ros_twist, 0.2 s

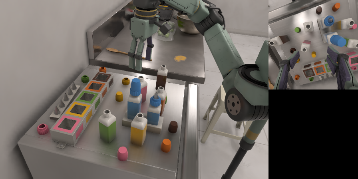R 589 -29 214, 0 0 -100, 31 95 0, 75. Base. Camera 466 581 538, 19 -79 -58, -96 -26 5

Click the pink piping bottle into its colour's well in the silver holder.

twist: {linear: {x: 0.027, y: -0.130, z: -0.124}, angular: {x: 0.01, y: 0.01, z: -0.42}}
gripper: {position: 0.063}
cmd_vel: {linear: {x: 0.000, y: 0.000}, angular: {z: 0.00}}
